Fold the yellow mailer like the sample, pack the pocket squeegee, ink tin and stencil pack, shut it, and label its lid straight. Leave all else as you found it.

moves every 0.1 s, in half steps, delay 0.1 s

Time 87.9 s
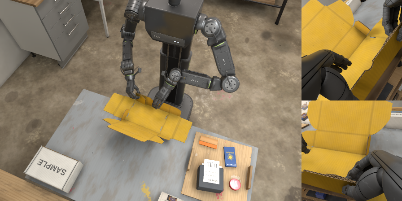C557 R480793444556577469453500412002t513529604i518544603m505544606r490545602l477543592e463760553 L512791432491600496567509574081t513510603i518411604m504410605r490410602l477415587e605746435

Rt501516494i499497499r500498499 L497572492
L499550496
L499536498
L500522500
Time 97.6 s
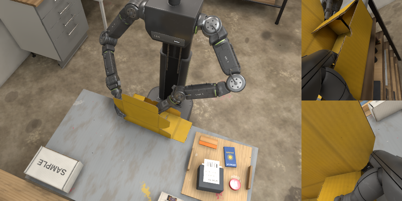C557 R465786416580536452443521421045t517515606i518570607m504574605r490578602l477575592e433753528 L515802424497600502597502525081t513506603i518411604m503411605r490410602l477413586e608730422

Rt496505498i500494498m500491499l500492500
Rt496500499l500491500 L502512503
Rt496498500i500497500m500493500 L502480506502500503500
Rt496497500i500499500 L497440509498500518500
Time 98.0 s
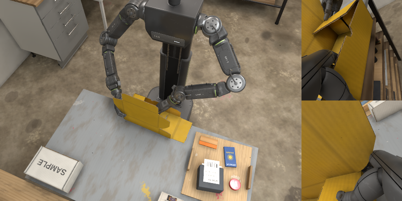C557 R465786415580536452443521421041t517516604i518568605m504571605r490577602l477570591e433753528 L515802424497600502597502525081t513506603i518411604m504411606r490410602l477413586e608730422

Rt496497500i500501500 L480410518495502529500m500501500
Rt496500500i500498500m500495500l500495500 L463400524491500534500m499499498
Ri500498500 L440416532491500534500t500501500m499498498
Rt496500500i500499500 L420436538490500533500t500503500
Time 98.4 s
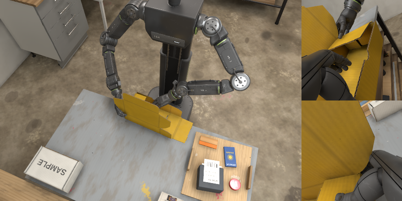C557 R465786415580537452443521421042t517512605i518566605m504567606r490577602l476564592e433753528 L509787428479598498595521525081t513507603i518411604m503412606r490410602l477413586e613730425

L416468533493500526500t499503500
L427498524496500519500t499502500
L448522512
L466534506
